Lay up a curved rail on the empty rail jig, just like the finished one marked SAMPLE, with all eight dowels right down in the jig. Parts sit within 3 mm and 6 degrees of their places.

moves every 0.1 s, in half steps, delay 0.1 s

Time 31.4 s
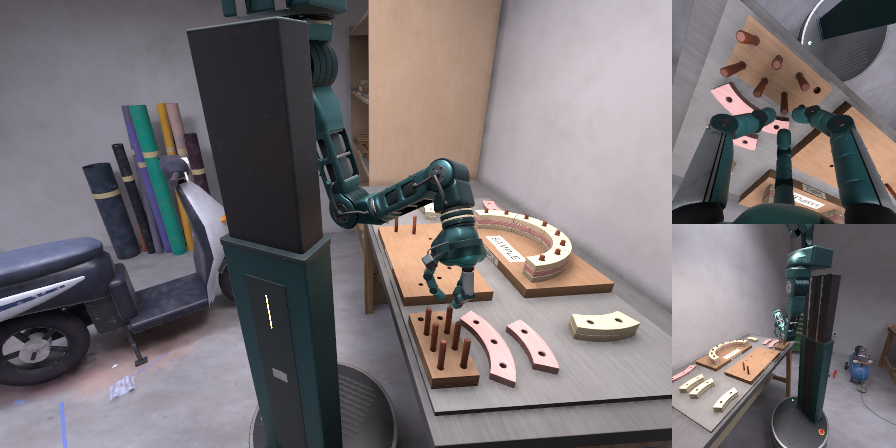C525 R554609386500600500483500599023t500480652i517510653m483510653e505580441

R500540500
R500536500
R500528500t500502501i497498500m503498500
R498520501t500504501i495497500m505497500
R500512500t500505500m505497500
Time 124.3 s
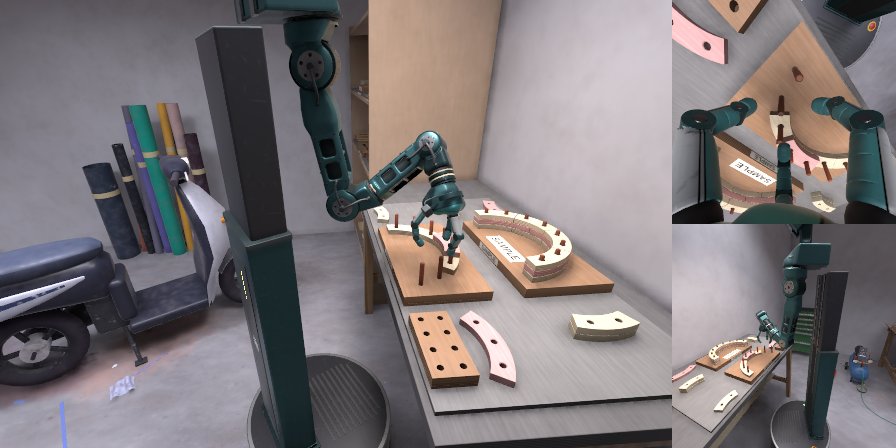C525 R554604426500600500471500596073t500456653i539523652m462522652e493583452

B437505424
B438504425
B443504431
B449503437
B454503445
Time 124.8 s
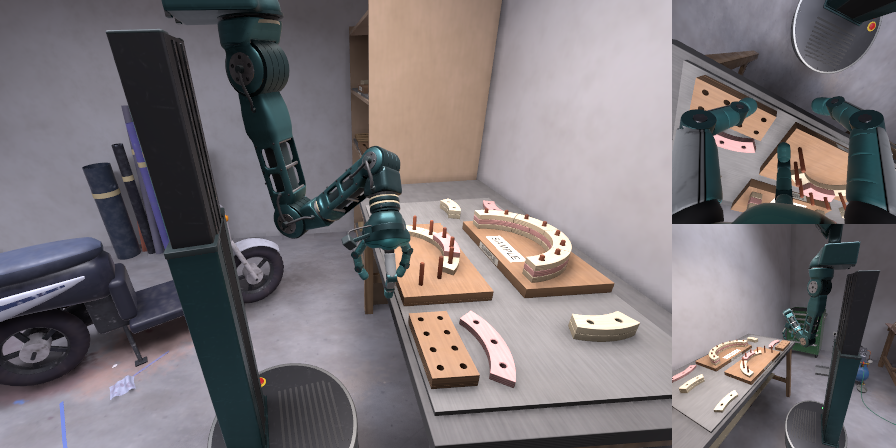C525 R517603394500600500496500600073t500455653i539523652m462522652e468583436

R505502503 B462502455
B471502465
R504500502 B481501478
B492501491
R508502504 B502501494
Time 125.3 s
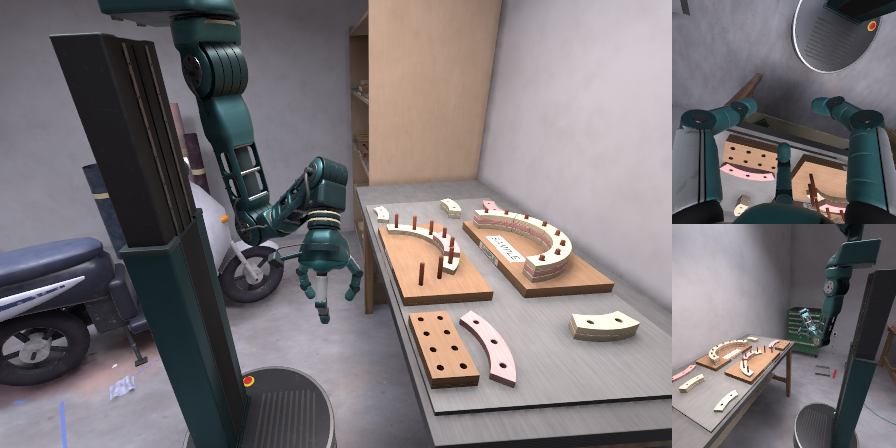C525 R490603379501600500512500599073t500455653i539523652m462522652e448583428

B511501484
R506502501 B520500470
B529500456
R502500496 B536499445
B542498435
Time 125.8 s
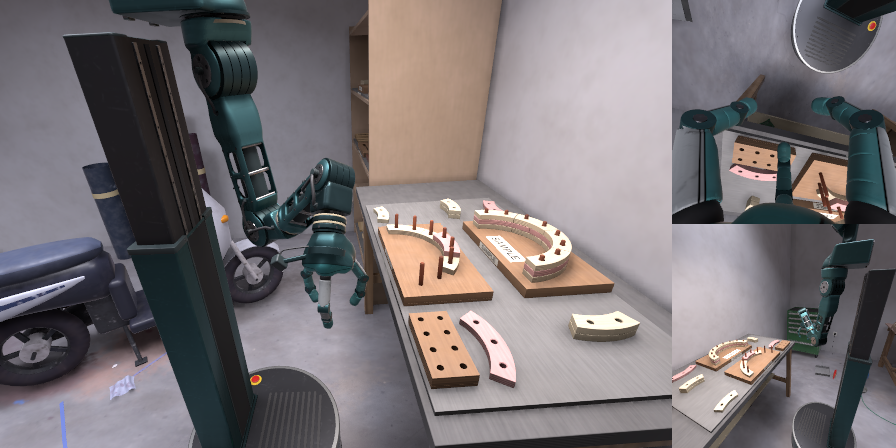C525 R495603374500600500521500598073t500456653i539523652m462522652e459583425

B548497428
B552496423
B555496419
B556495419
B555495421
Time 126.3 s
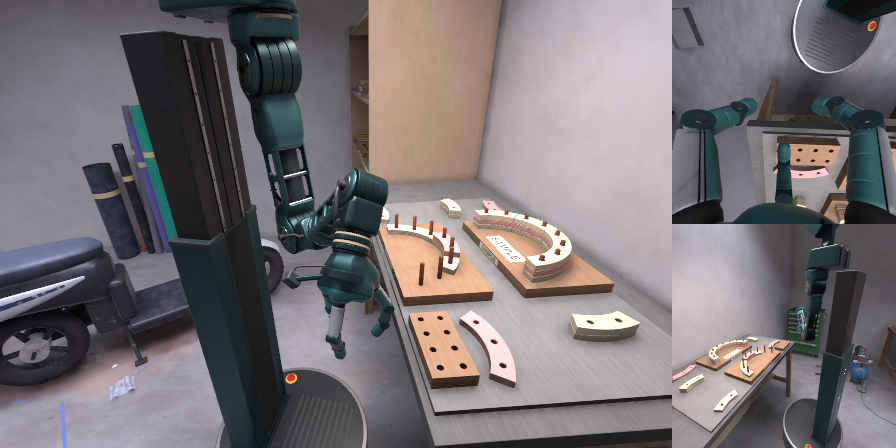C525 R503603353500600500546500589073t500456653i539523652m462522652e483583412

B553496425
R497500500 B550496431
B545496437
B538497447
B531498459
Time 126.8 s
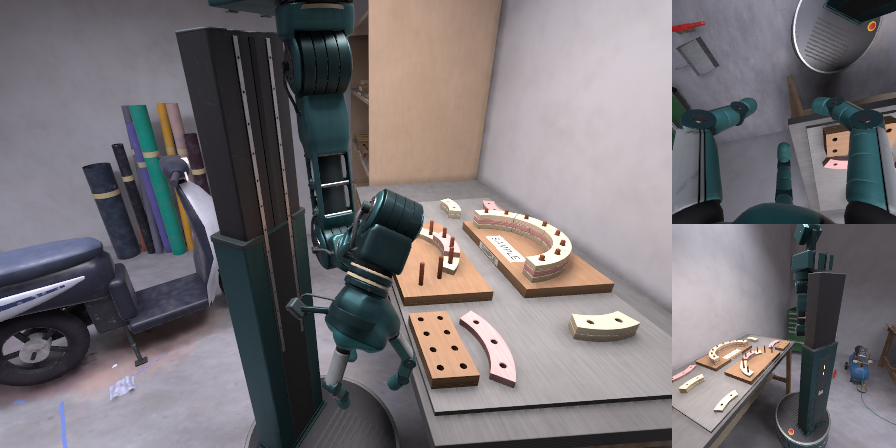C525 R505603333500600500566500575073t500455653i539523652m462522652e498583397

B523498470
B514499482
R498498504 B505499494
hold
hold
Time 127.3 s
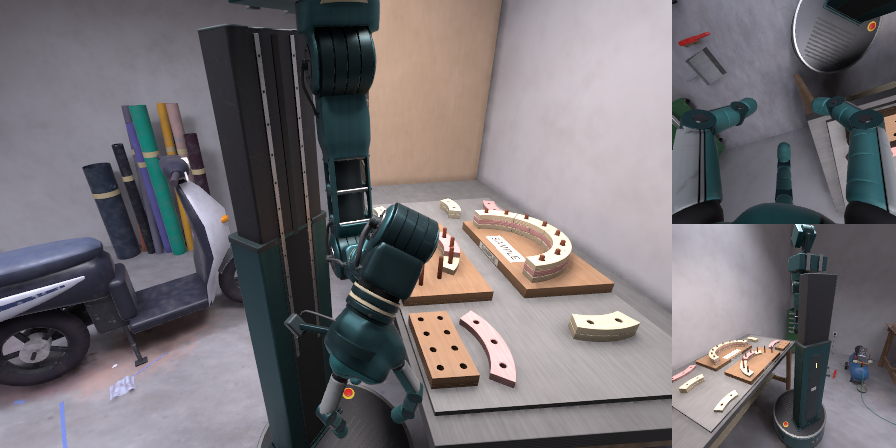C525 R505603324500600500573500568073t500455653i539523652m462522652e504583389

hold
hold
R504500499
R511498501500496500500
R524494506500490500500
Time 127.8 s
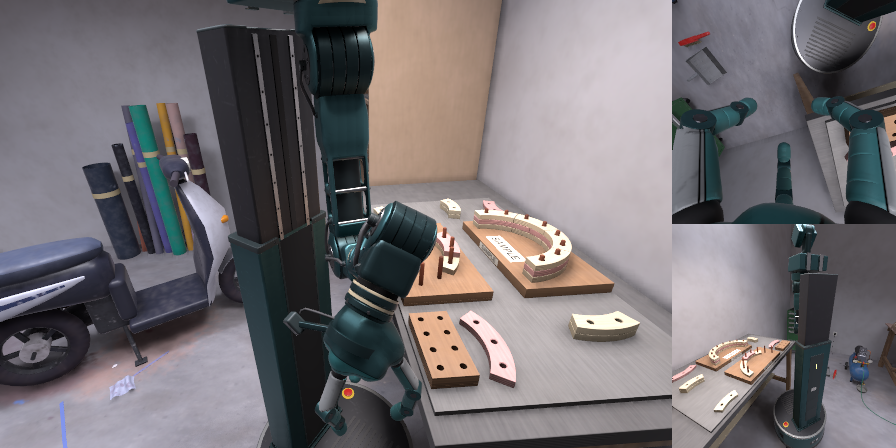C525 R505603325500600500573500568073t500455653i539523652m462522652e504583390

R553496516500476500500
R586498525500464500500
R616500533500454500500
R636500538502446499500
R647500544502442499500
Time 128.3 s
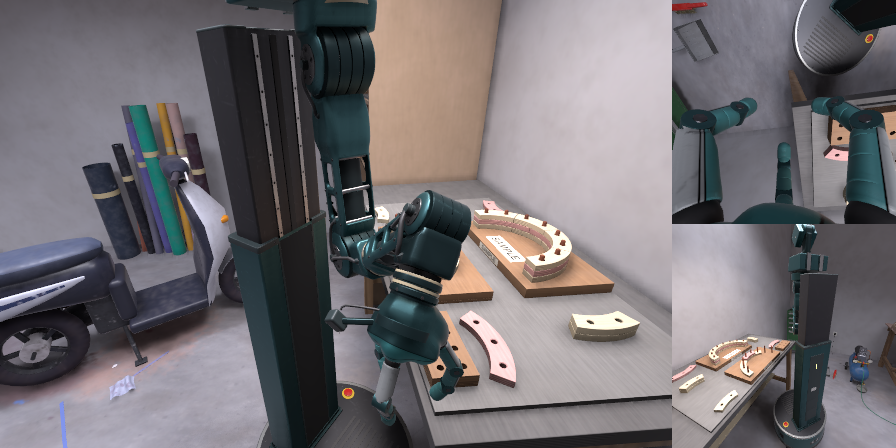C525 R527603331499600500549501587073t500455653i539523652m462522652e508583392

R649500547500442497500
R650500552500442497500
R651498556500440497500
R652500561502440499500
R653502565502440499500
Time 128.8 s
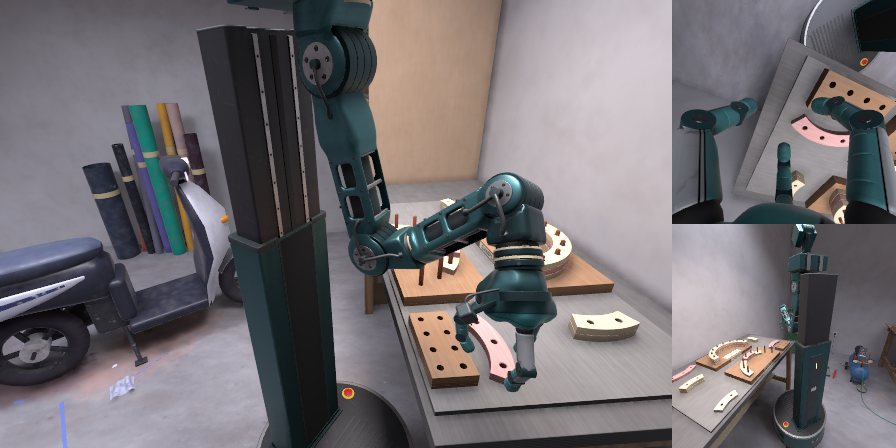C525 R567602345499600499496501600073t500455653i539523652m462522652e521581391

R653508568503442497500
R651520572502442496500
R648544574500440497500
R646566578500440497500
R641574578502444496500
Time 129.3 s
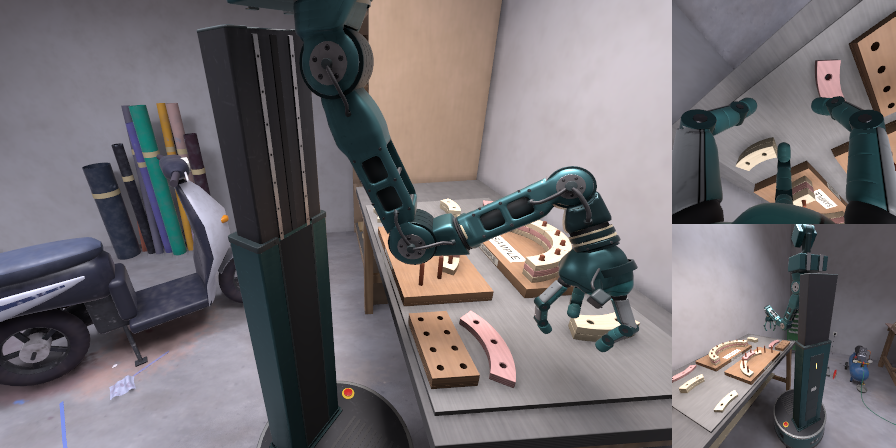C525 R603608362498600500449500586072t500455653i539522652m462522652e536576393

R633572579502446496500
R618554573502450496500
R599532563502458496500
R568514544502470496500
R539504525502482496500
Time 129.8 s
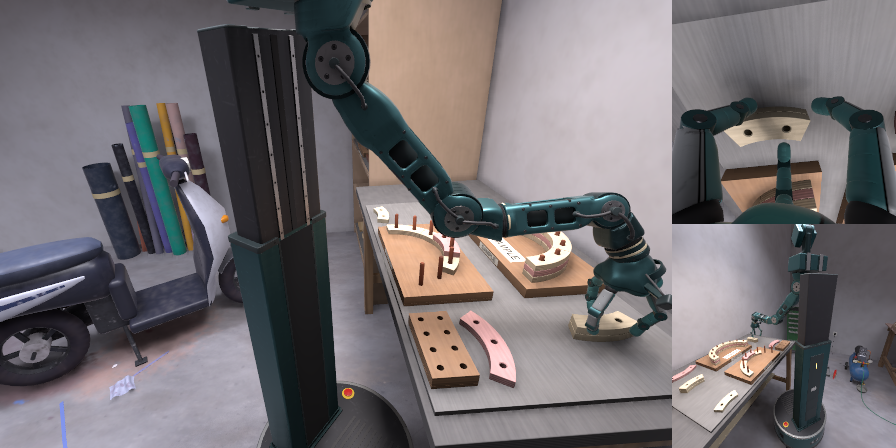C525 R638624384498600500414498551072t500456653i539522652m462522652e559561398

R518500509
R506498501500498497500
hold
hold
hold
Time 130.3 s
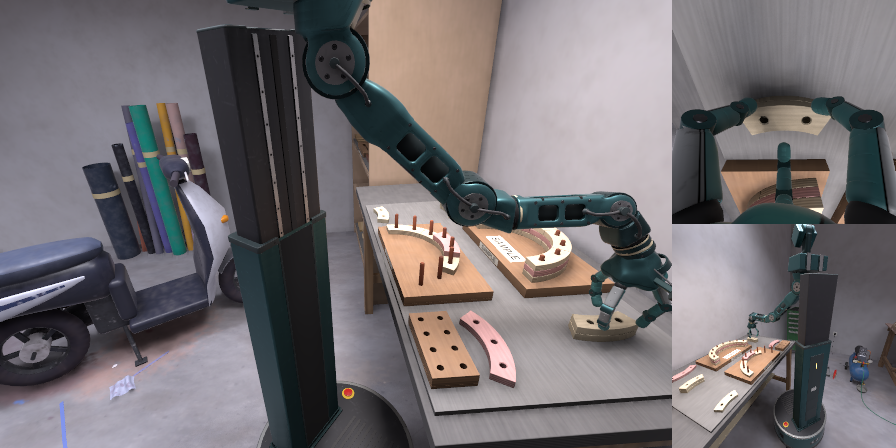C525 R641624386500600500411500546072t500456653i539522652m462522652e560560399

R500512500
R497522500
R497528500
R500528500t500503500i498499500m502499500
R501522502t500509500i493496500m507496500
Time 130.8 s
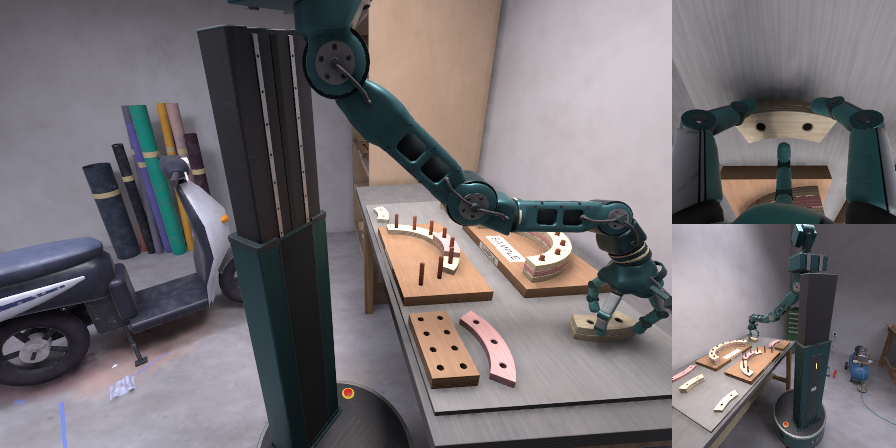C525 R641630386500600500411500546072t500456653i539522652m462522652e561559398

R500514500t500503499i496498499m504498499
Rt500515496i481489495m519489495
Rt500504500i497499500m502499500
Rt500499501
Rt500510498i487493496m518489494
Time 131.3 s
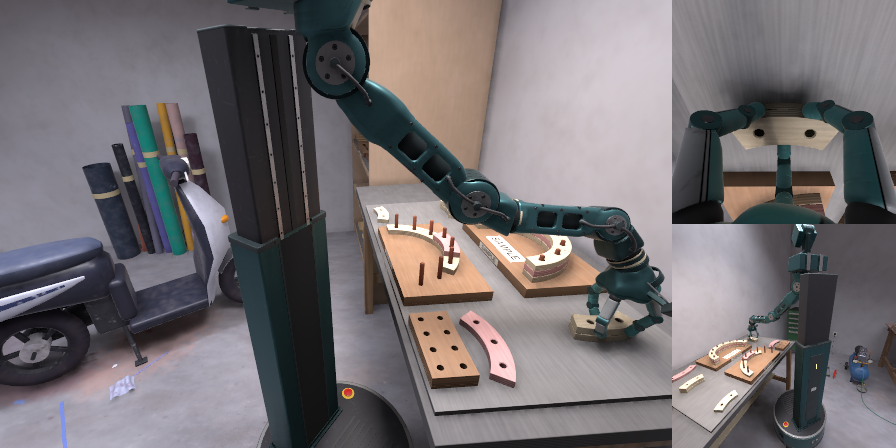C525 R641631386500600500411500546055t500465652i530517651m467519652e561559398

Rt500522491i471484486m533481484
Rt500526489i468482483m535480481
Rt500517493i477487489m531482486
Rt500508497i487494495m527484489
R500498500t500499501i494499499m522487493
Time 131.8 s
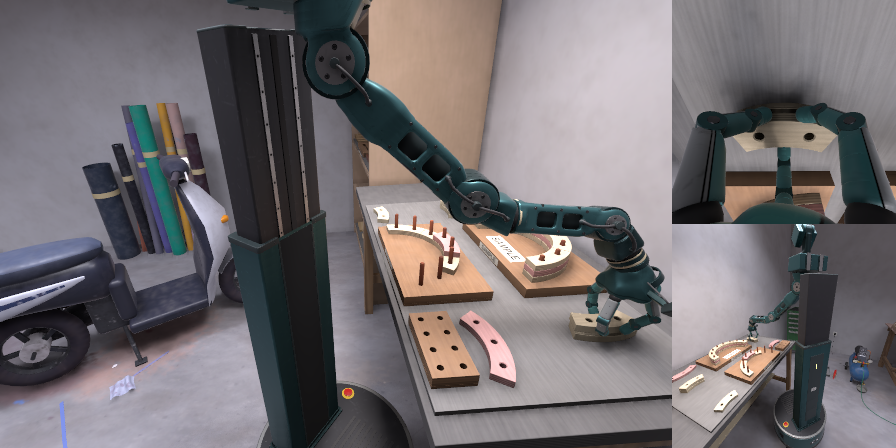C525 R641631386500600501411500546044t500475649i522513649m465520652e561559398

R497486503t500496501i498502500m518489494
R491468505500498500500t500495502i500505501m516491496
R475444513500496500500t499495501i501506501m513492496
R457426523500494500500t499500500i498505500m514492496
R439424533498492501500t499504499i493503499m520488493
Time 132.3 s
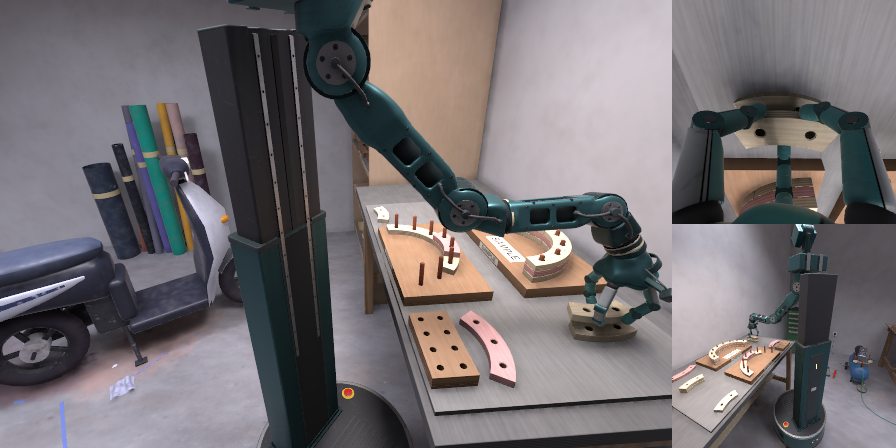C525 R636620389501600500410500544052t500467651i527516651m467519652e554565400

R416434546498488501500t499509497i486499496m523486491
R398446556500484503500t499511496i484498494m525485489
R379466567501482502500t499510497i485498495m522487491
R364486574501482502500t499509498i486500496m521487492
R355498576500482503500t499508498i488501497m521487492
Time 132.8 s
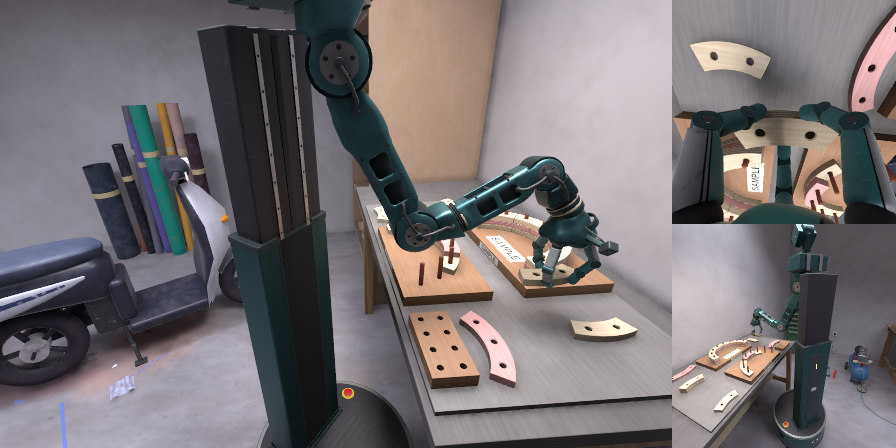C525 R611608402502600500405502532049t500468651i525514650m467519652e536576404

R354500578501480504500t499508498i488501497m521487492
R357502578501480504500t499507498i490502498m520487493
R358502577500480503500t499506498i491503498m519488493
R372502568501482502500t499505498i491504498m518488493
R391502557503486503500t499505499i492504499m517488494
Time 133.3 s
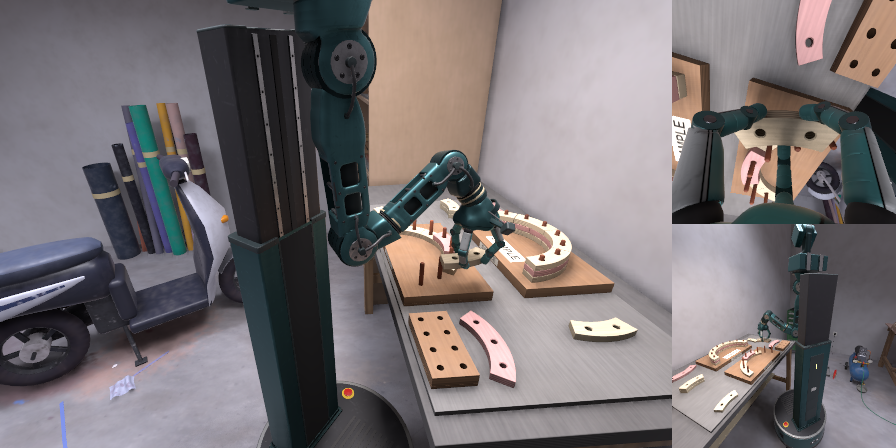C525 R573608423501600499401501515050t500468651i525515650m467519652e505584405

R426502539503490503500t499505499i492504499m517488494
R458502525t499506498i490504498m518487493
R483502511500498503500t499506498i491504498m518488493
R495502504t499505498i492504498m517488493
Rt499505499i492504499m517488494
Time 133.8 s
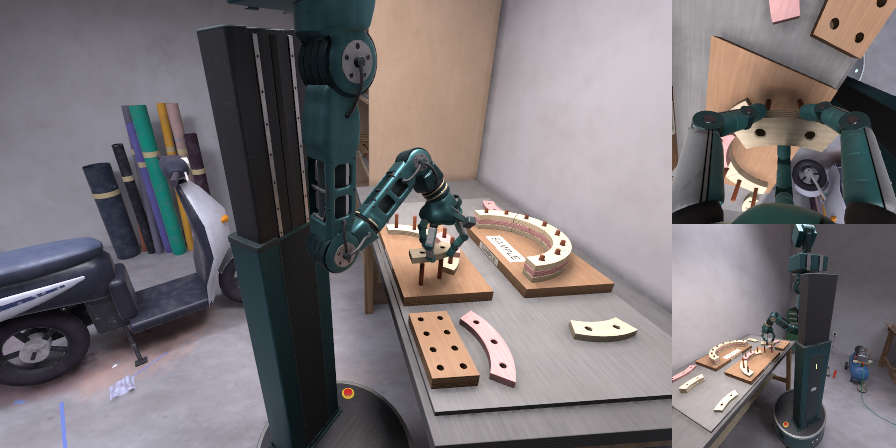C525 R559608430500600500400500508050t500468651i526515651m467519652e494584398

Rt499505498i492504498m517488493
Rt499507498i490503498m519486492
R503502500501496502500t499506498i490504498m518487493
R504504502501490502500t499507498i490504498m519486492
R504506502500490500500t499507498i490504498m519486492
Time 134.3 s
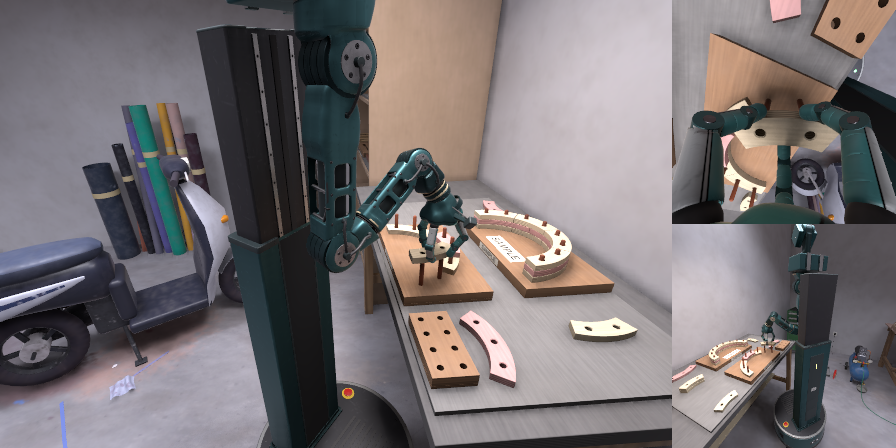C525 R559609430499600500400499505050t500468651i526515650m467519652e494584399

R500510500t499507498i490504498m519486492
R500514500502498499500t499507498i490504498m519486492
R500516500502498499500t499507498i490504498m519486492
R500520500t499506498i490504498m519486492
R500526500t499506498i490504498m518486492
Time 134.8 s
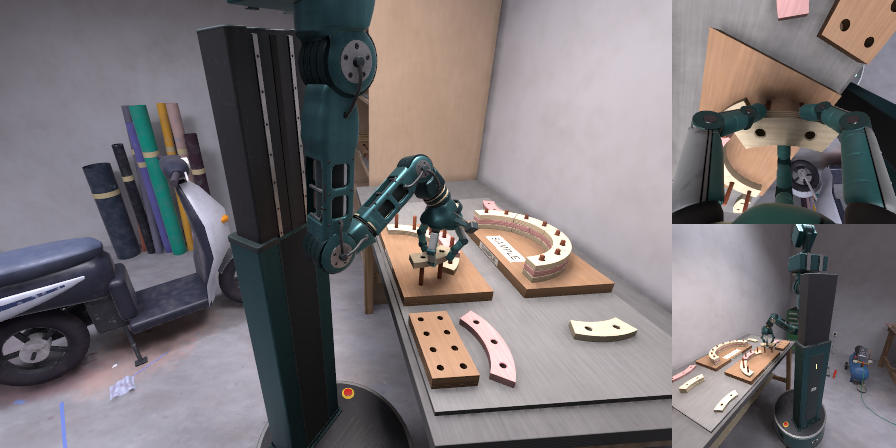C525 R559613430500600500400500502050t500468651i526515650m467519652e492583397

R499534498t499506498i490504498m518486492
R499540498t499507498i490504498m519486492
R499540498t499507498i490504498m519485492
R499540498t499507498i489504498m519485492
R500536500t499507498i490504498m519485492
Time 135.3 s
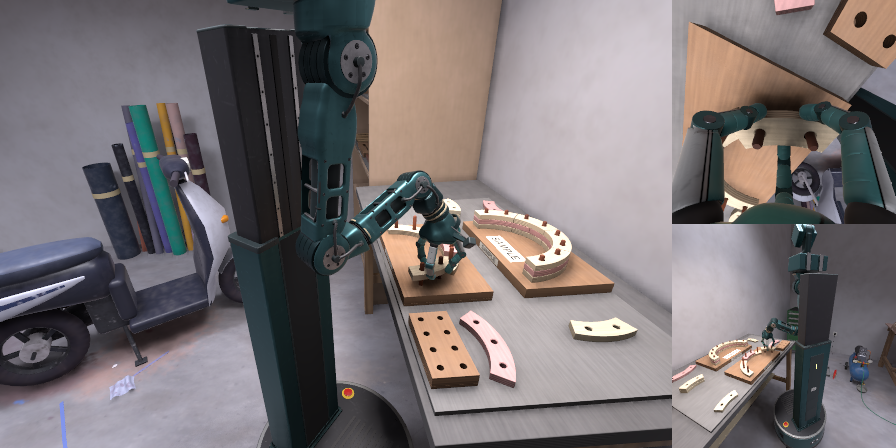C525 R559623430500600500400500502050t500468651i526515650m467519652e488583395

R501530502t499507498i490504498m519485492
R501522502t499507498i490504498m519485492
R501514502t499507498i490504498m519485492
Rt499507498i490504498m519485492
Rt499507498i490504498m519485492
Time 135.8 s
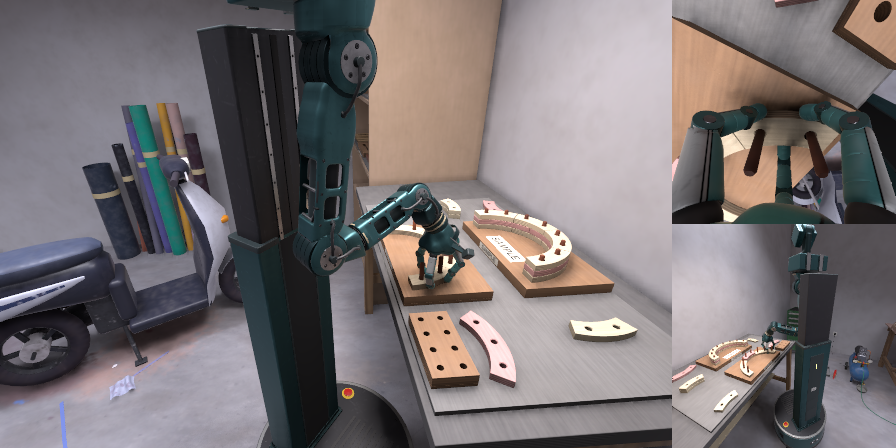C525 R559628430500600500400500502050t500468651i526515650m467519652e488582394

Rt499507498i490504498m519484492
Rt499507498i490504498m519484492
Rt499506498i494500499m515487494
Rt500502499i497501499m506495498
R500498500t500499500i501500500m499500500
hold
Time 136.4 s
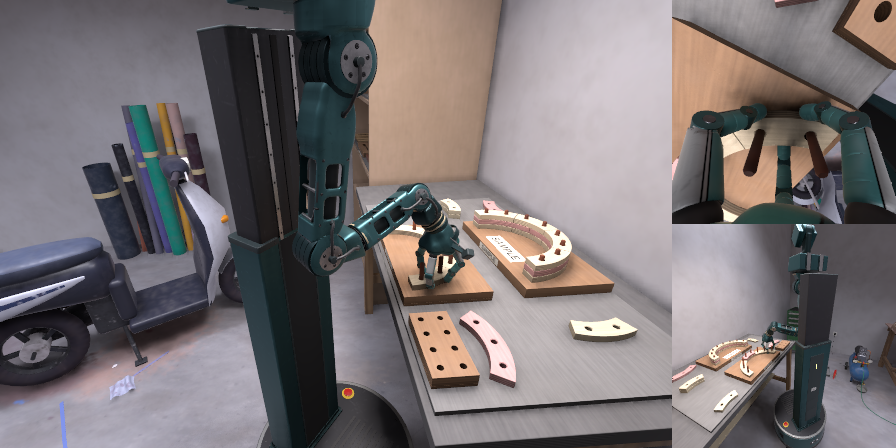C525 R559628430500600500400500502052t500468651i526515650m466520652e488582394

Rt500498500i502501500m499500500
R500486500t500497500i502501500m499501500
R500470500t500494500i506504500m496502500
R500444500t500490501i510506501m493504500
R500422500t500492501m496503500
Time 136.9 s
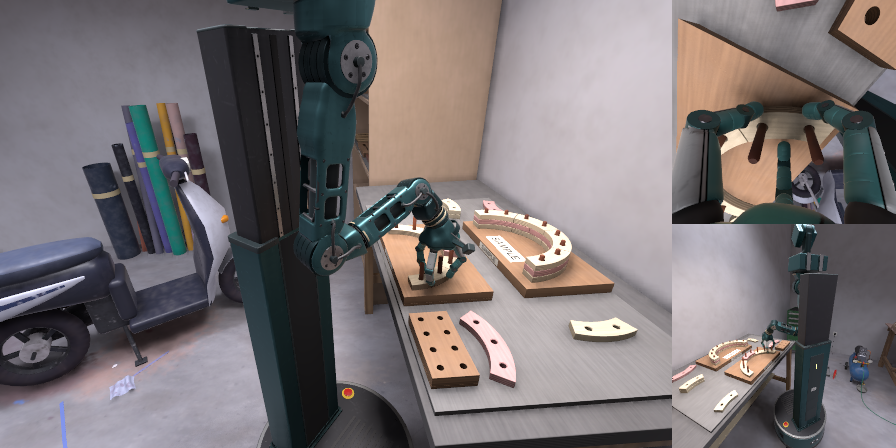C525 R559622430500600501400500502064t500461651i532518651m462522652e489583395

R502426499i506504501m499501500
R505444491498504501500i503502501m502499500
R518468469498518501500
R531490443498532501500
R547502409500550500500
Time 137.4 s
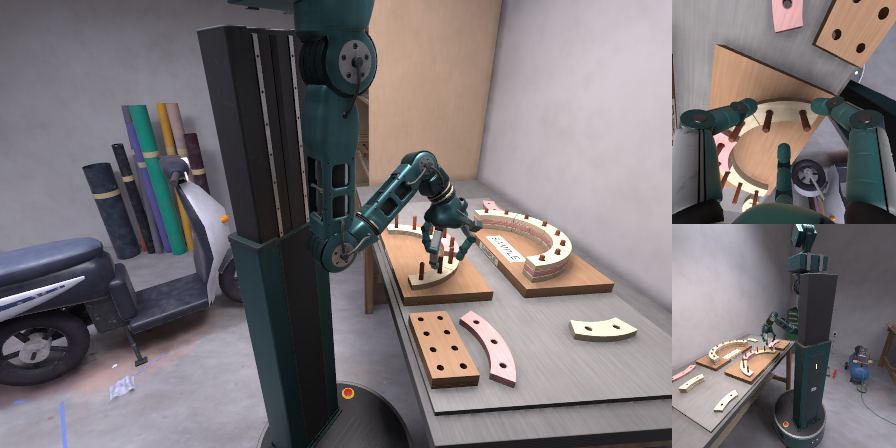C525 R563609424500600500401500514072t500456652i539522652m461522652e494584400

R556506383500564500500
R560520369500574500500
R557534366497576500500
R548534382497570500500
R535526405497558500500
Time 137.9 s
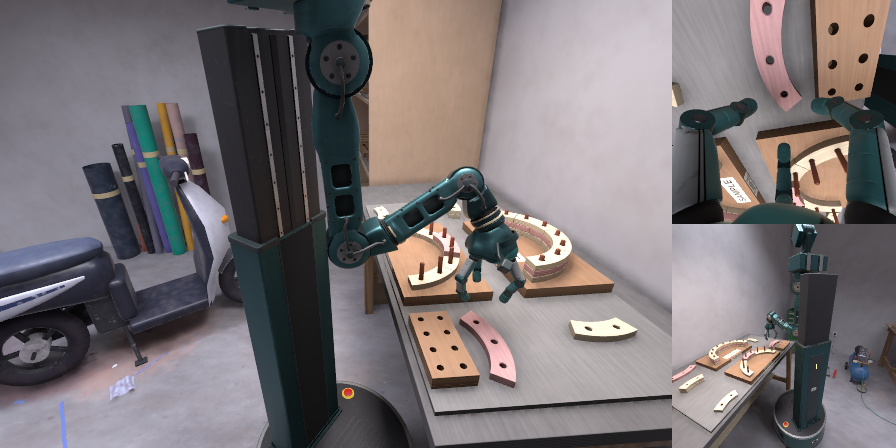C525 R576614394499600501425499566072t500456652i539522652m461522652e502584403

R521514435497540500500
R512506464496522498500
R506502485496510498500
R502500496
hold
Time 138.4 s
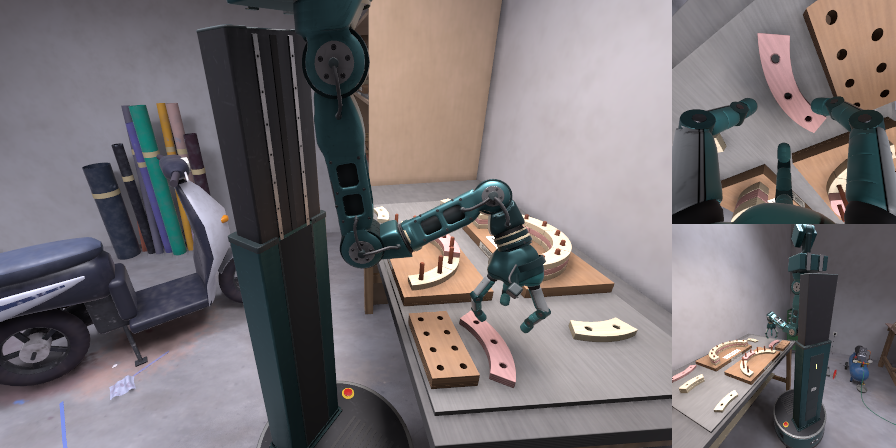C525 R581617382500600500445500584072t500456652i539522652m461522652e510583402

hold
hold
R500510500e502510499
R500524500e502524499
R500538500e500536500
R500540500e500540500
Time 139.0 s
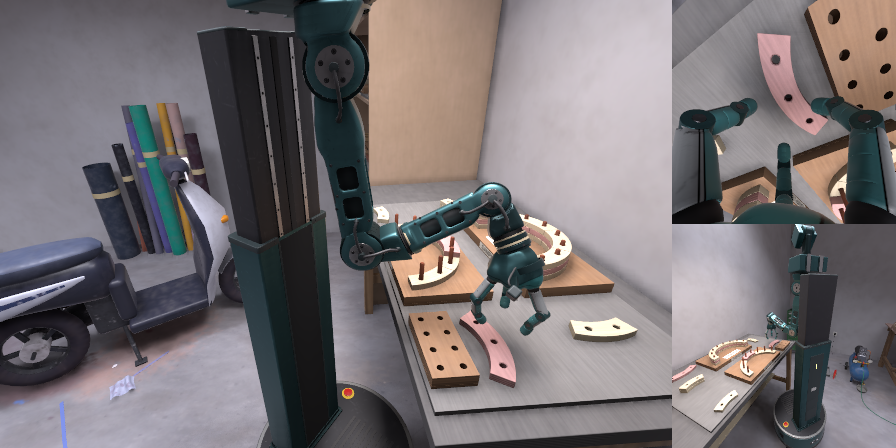C525 R581620381500600500445500584072t500456652i539522652m461522652e510588402

R500534500e503536500
R500518500e503522500
hold
hold
hold
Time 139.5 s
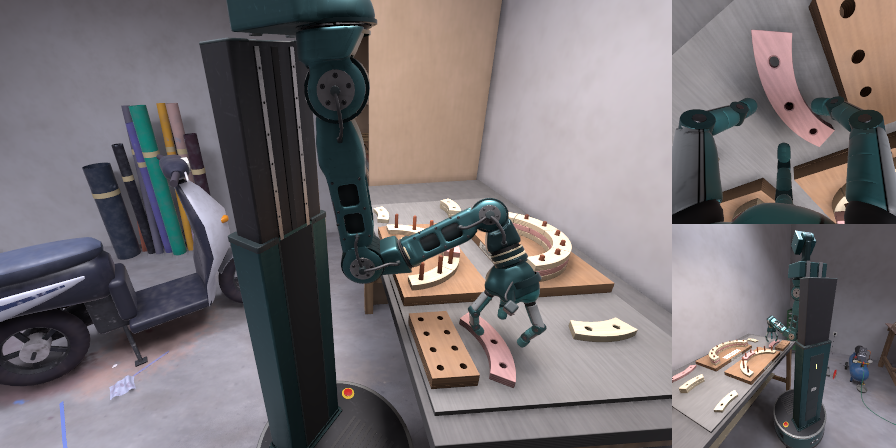C525 R581626381500600500445500584072t500456652i539522652m461522652e510593402

hold
R500510500
R497520500
R497528500
R500534500
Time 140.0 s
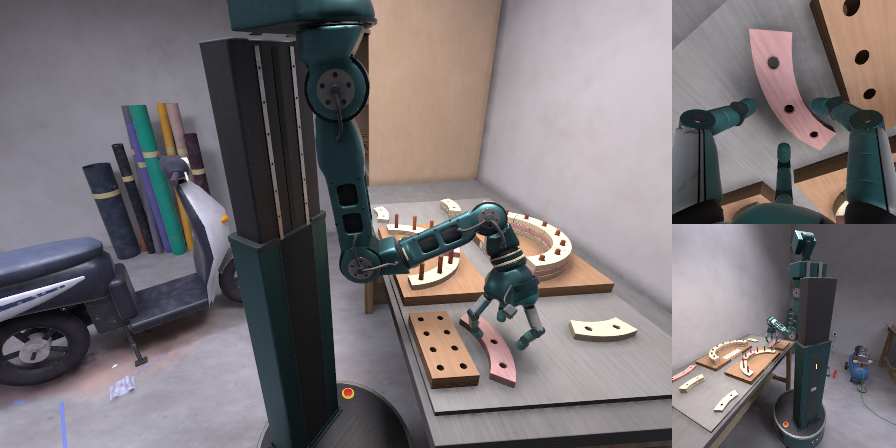C525 R581629381500600500445500584072t500456652i539522652m461522652e509593402

R500530500
R500524500t500502500i498499500m502499500
R500516500t500508500i493496500m507496500
R500510500t500503500i496498500m504498500
Rt500514497i482489495m518489495
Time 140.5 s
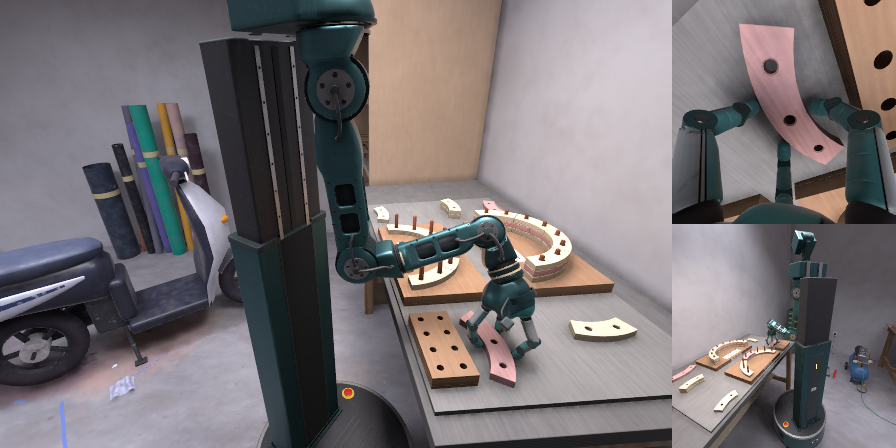C525 R581635381500600500445500584062t500461652i534520652m466520652e507593402

Rt500502500i497499500m502499500
Rt500499500m500500501
Rt500510497i482490494m513493496
Rt500523492i468482485m528484487
Rt500528489i463478479m534480481
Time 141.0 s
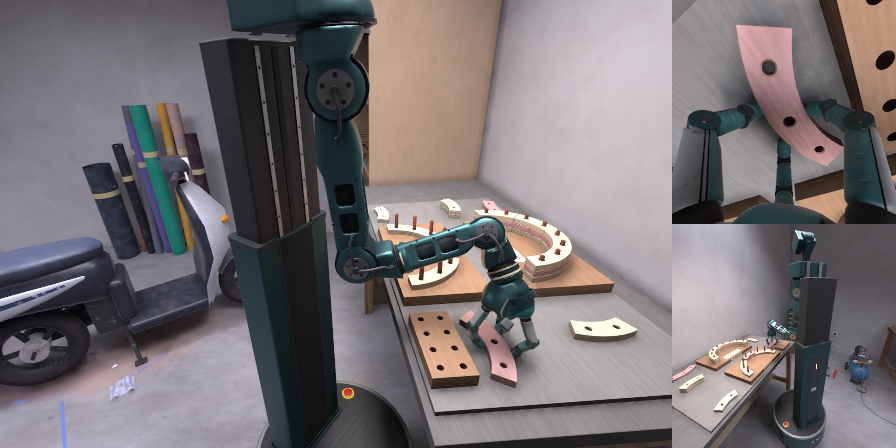C525 R581636381500600500445500584049t500469650i532519652m474515651e507593402

Rt500520492i465480482m527485486
Rt500509497i469482486m516492493
R500500500t500499501i474485491m505499498
R500488500t500492503i482489495m498505502
R498470501t500490503i485491496m495508502
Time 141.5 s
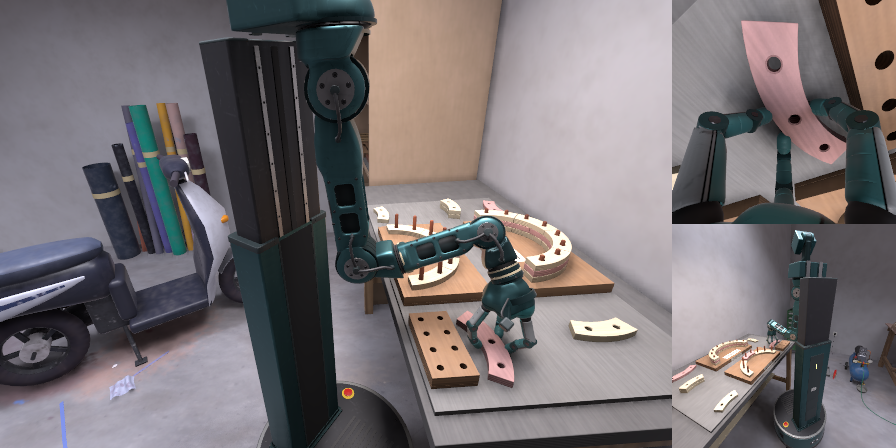C525 R581635382500600500445500584045t500473650i536521653m479512649e507593402

R499436508t500492502i488493497m494508502
R500408521500496500500t500498500i490493497m499506500
R497398549500488500500t500505498i484490494m507501498
R491406580501480502500t500512496i478487491m517495494
R487434612500474503500t500518494i471483487m525491490
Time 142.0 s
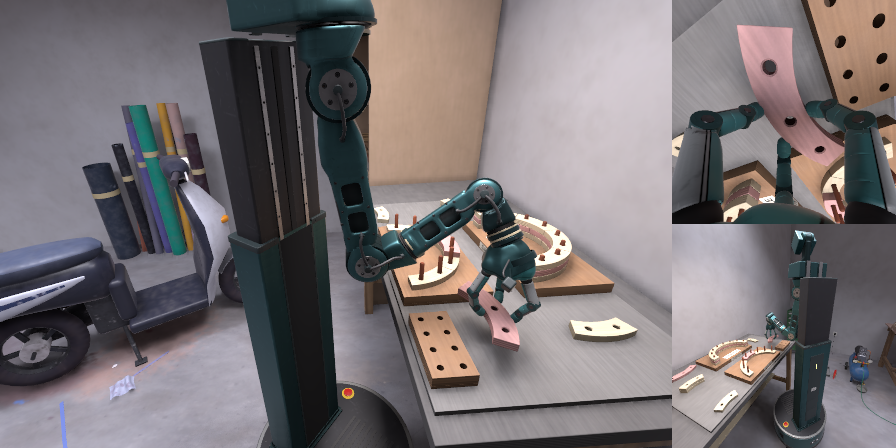C525 R580613392501600500439501579052t500467651i532518652m472516651e514592404

R487464634500468503500i470482486m525491490
R484486646501466502500t501513496i472483488m522494492
R482496650503466500500t501506498i474484489m514499496
R479500653503464500500t501500500i478486492m508504499
R478500654501464502500t501496501i483489494m503507500
